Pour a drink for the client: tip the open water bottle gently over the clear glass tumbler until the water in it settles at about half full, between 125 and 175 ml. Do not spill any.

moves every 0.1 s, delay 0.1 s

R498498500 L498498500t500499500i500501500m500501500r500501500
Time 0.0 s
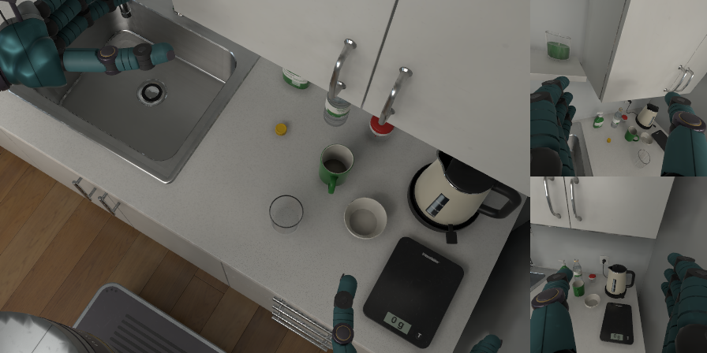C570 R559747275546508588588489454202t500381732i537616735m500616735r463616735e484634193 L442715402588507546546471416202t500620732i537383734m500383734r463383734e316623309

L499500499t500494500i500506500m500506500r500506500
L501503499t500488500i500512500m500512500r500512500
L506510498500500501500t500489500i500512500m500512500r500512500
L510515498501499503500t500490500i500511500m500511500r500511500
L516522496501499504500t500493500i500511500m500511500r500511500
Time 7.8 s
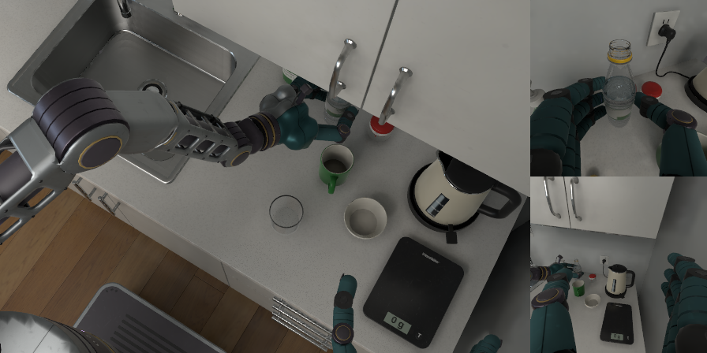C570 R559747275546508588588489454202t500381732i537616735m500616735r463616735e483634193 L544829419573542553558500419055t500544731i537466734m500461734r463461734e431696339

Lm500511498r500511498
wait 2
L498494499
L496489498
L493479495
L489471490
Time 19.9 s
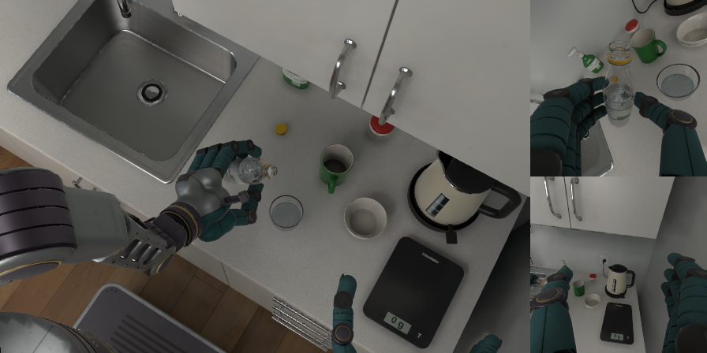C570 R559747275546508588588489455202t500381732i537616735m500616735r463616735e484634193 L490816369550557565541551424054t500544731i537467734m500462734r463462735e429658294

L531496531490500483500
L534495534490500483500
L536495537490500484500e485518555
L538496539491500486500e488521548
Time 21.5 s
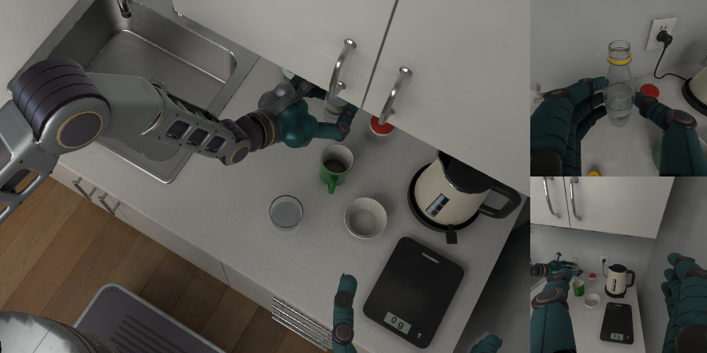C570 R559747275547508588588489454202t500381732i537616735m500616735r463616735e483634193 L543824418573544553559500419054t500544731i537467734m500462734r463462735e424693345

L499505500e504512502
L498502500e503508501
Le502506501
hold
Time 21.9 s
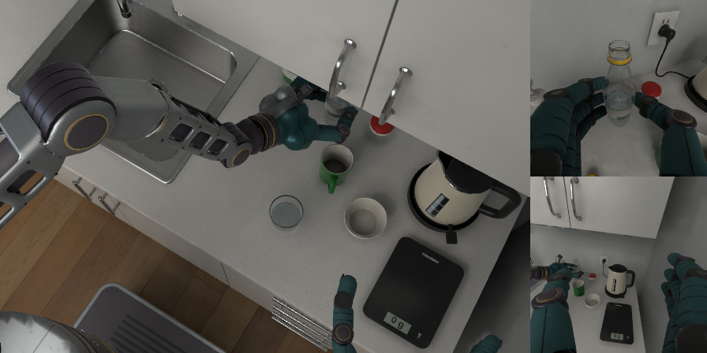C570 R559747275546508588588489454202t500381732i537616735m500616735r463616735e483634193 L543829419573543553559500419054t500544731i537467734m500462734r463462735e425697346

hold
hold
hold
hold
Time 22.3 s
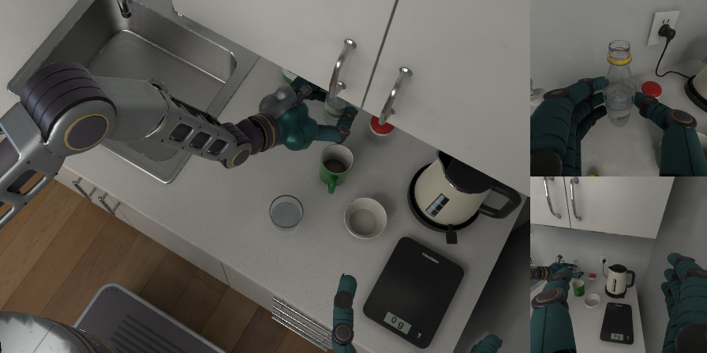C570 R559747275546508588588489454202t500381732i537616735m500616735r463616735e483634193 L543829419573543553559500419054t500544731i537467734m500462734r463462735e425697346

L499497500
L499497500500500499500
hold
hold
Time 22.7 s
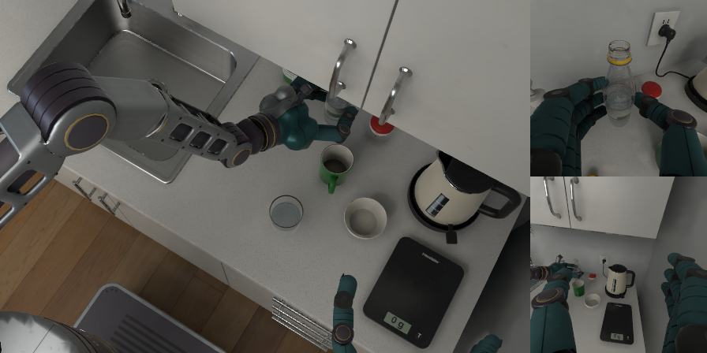C570 R559747275546508588588489454202t500381732i537616735m500616735r463616735e483634193 L543829419573543553559500419054t500544731i537467734m500462734r463462735e425697346

hold
L498497499
Lt500490498i500505499m500505499r500506499
Lt500499500i500501500m500501500r500501500
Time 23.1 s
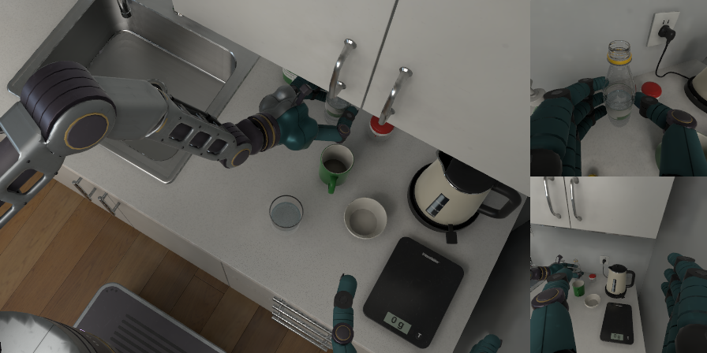C570 R559747275546508588588489454202t500381732i537616735m500616735r463616735e483634193 L543829419573542553559500419054t500544731i537467734m500462734r463462735e425697347

Lt500501500i500499500m500499500r500499500
Lt500501500i500498500m500498500r500498500
Lt500501500i500498500m500498500r500498500
Lt500502500i500497500m500498500r500497500
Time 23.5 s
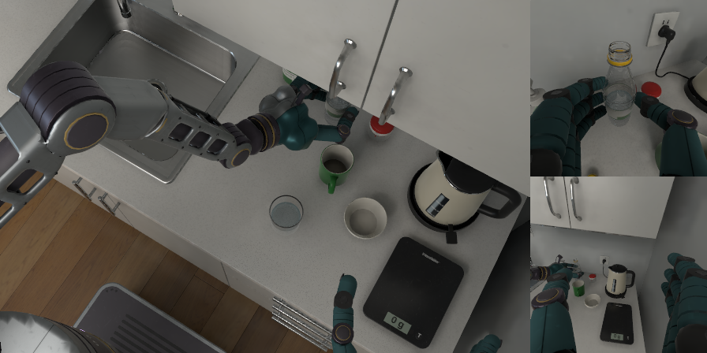C570 R559747275546508588588489454202t500381732i537616735m500616735r463616735e483634193 L543829419573542553559500419058t500546731i537466734m500460735r463460735e425697347

Lt500509500i500486500m500490500r500489499
Lt500516500i500481500m500487500r500486499
Lt500518500
Lt500508500i500491500r500494500
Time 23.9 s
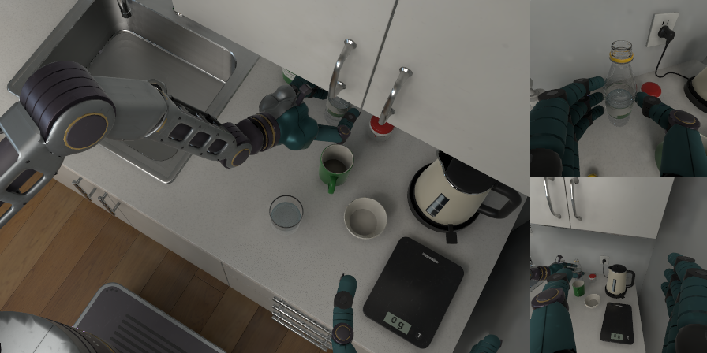C570 R559747275546508588588489454202t500381732i537616735m500616735r463616735e483634193 L543828419573542553559500419073t500553731i537454734m500451735r463451735e425697347

Lt500500501
Lt500495500
hold
hold
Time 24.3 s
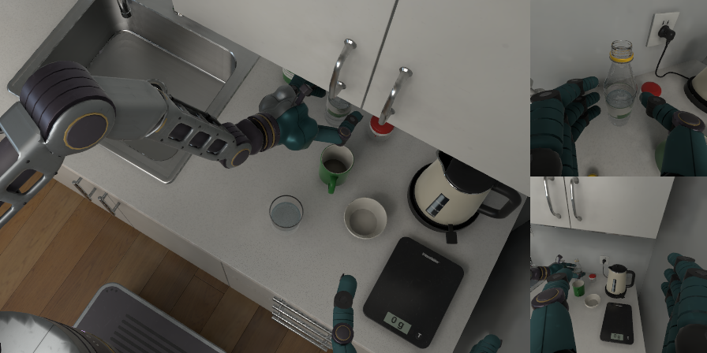C570 R559747275546508588588489454202t500381732i537616735m500616735r463616735e483634193 L543828419573542553559500419086t500560732i537446734m500446735r463445735e425697347

Lt500499500
hold
hold
hold
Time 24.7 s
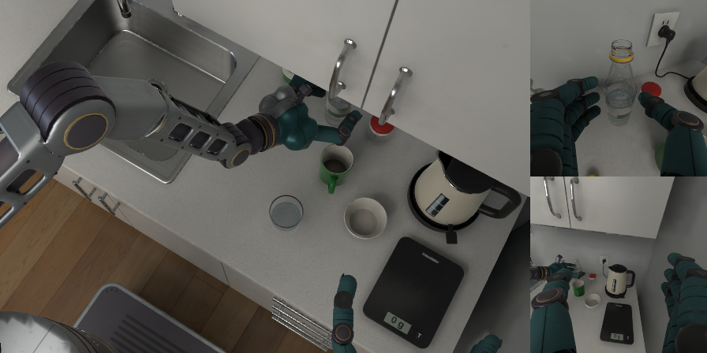C570 R559747275546508588588489454202t500381732i537616735m500616735r463616735e483634193 L543828419573542553559500419084t500558731i537446734m500446735r463445735e425697347

hold
hold
L497497499
L495496497
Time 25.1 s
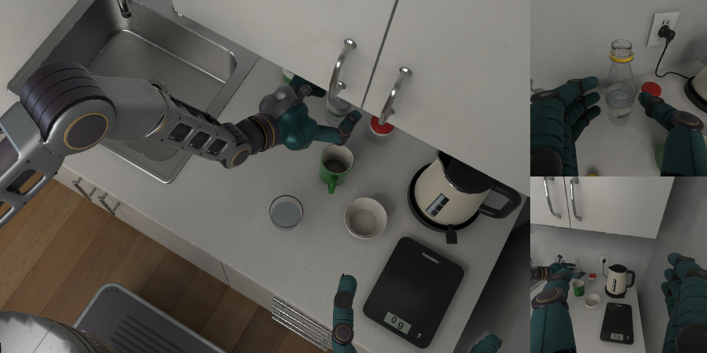C570 R559747275546508588588489454202t500381732i537616735m500616735r463616735e483634193 L543828419573542553559500419084t500558732i537446734m500446735r463445735e425697347

L490493493
L485490489
L479486486e495482496
L474482483e493476494
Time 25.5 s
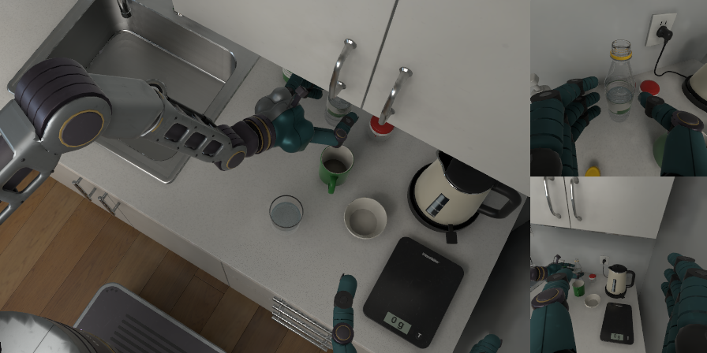C570 R559747275546508588588489455202t500381732i537616735m500616735r463616735e483634193 L540827417573542553559500419084t500558732i537446734m500446735r463445735e424693346

L471480480
L470477479
L471474479
L471470479
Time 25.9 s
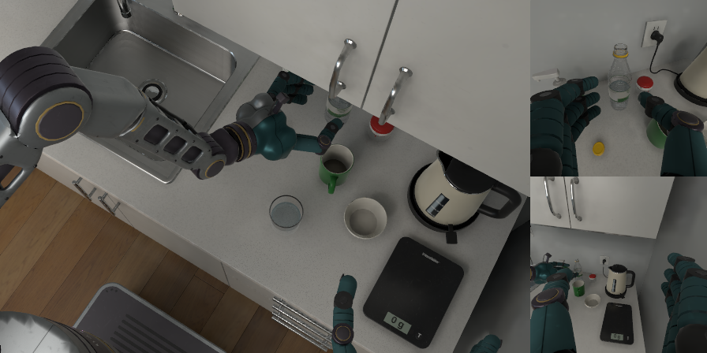C570 R559747275546508588588489455202t500381732i537616735m500616735r463616735e484634193 L529820409573542553559500419084t500558732i537446734m500446735r463445735e419682344

L472467480e483466489
L474465482e482466488
L478468484e483470489
L482473487e485476491
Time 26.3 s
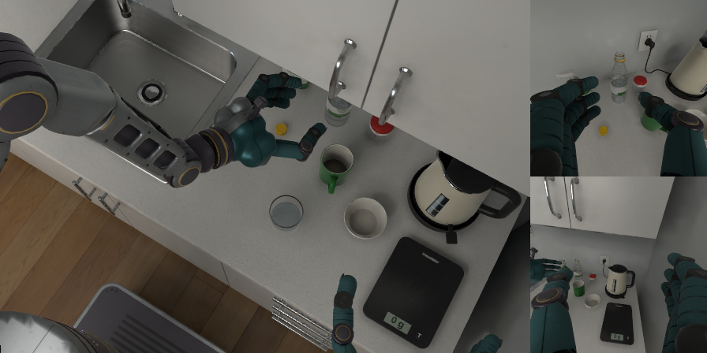C570 R559747275546507588588489455202t500381732i537616735m500616735r463616735e484634193 L519809402573542553559500419084t500558732i537446734m500446735r463445735e412668340

L486480491e489483493
L491486494
L495491497
hold
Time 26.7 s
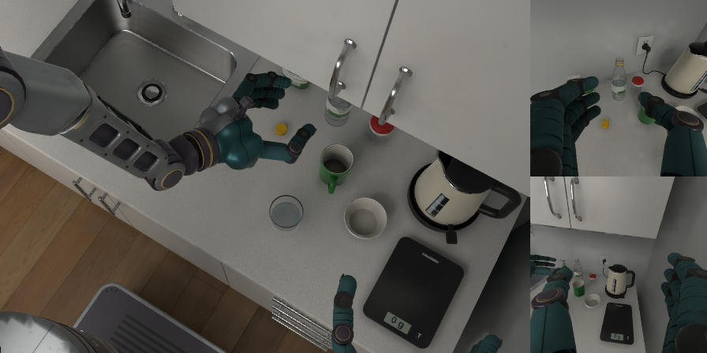C570 R559747275546508588588489455202t500381732i537616735m500616735r463616735e484634193 L513800397573543553559500419084t500558732i537446734m500446735r463445735e406660337

hold
hold
L498498499
hold
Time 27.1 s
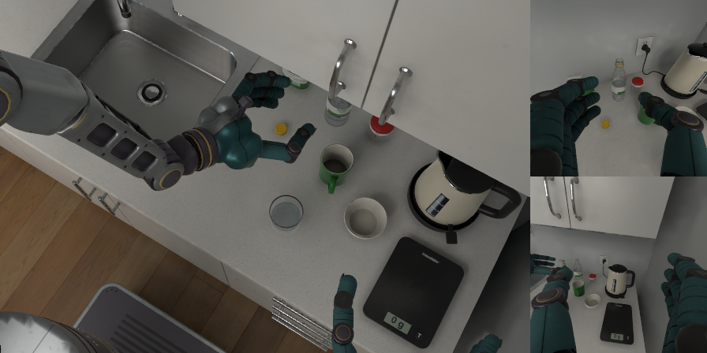C570 R559747275546508588588489454202t500381732i537616735m500616735r463616735e483634193 L512799397573542553559500419084t500558732i537446734m500446735r463445735e406659337

hold
hold
hold
hold
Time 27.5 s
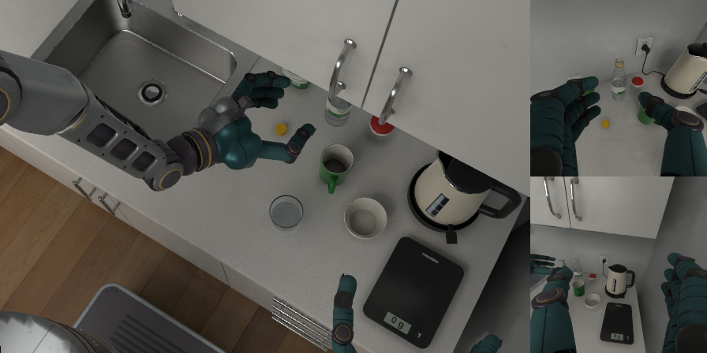C570 R559747275546508588588489454202t500381732i537616735m500616735r463616735e483634193 L512799396573542553559500419084t500558732i537446734m500446735r463445735e406659337

hold
hold
hold
hold
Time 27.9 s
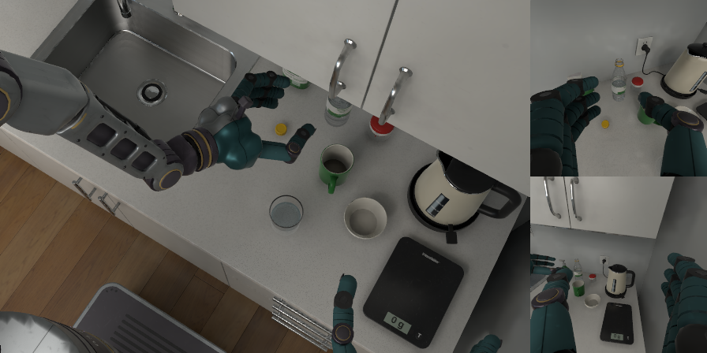C570 R559747275546508588588489454202t500381732i537616735m500616735r463616735e483634193 L512799396573542553559500419084t500558732i537446734m500446735r463445735e406659337

hold
hold
hold
hold
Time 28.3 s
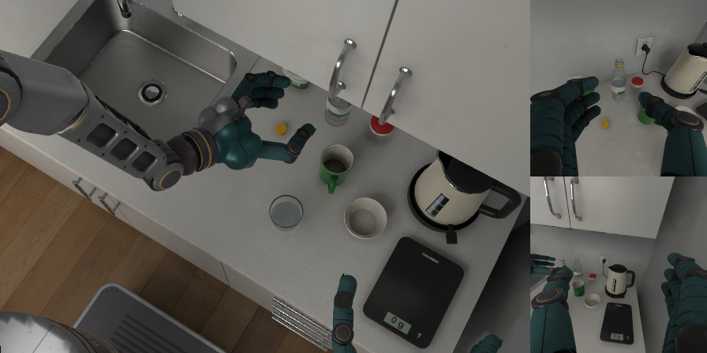C570 R559747275546508588588489454202t500381732i537616735m500616735r463616735e483634193 L512799396573542553559500419084t500558732i537446734m500446735r463445735e406659337

done
